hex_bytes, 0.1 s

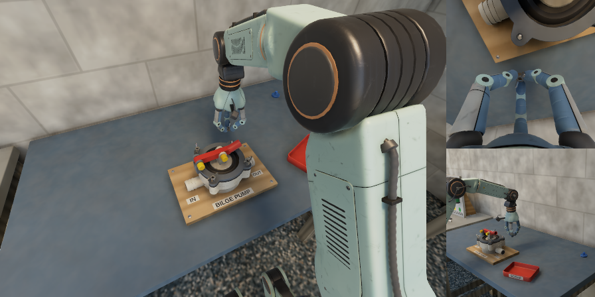R 18 435 505, 0 100 0, -93 0 38, 11, tips 0 -14 146, 11 7 145, -11 7 145. Base. Camera 546, 0 73 68, 100 0 0

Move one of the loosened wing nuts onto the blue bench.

7418728AB8037FD81BFFF800800800800800800800800800800800800
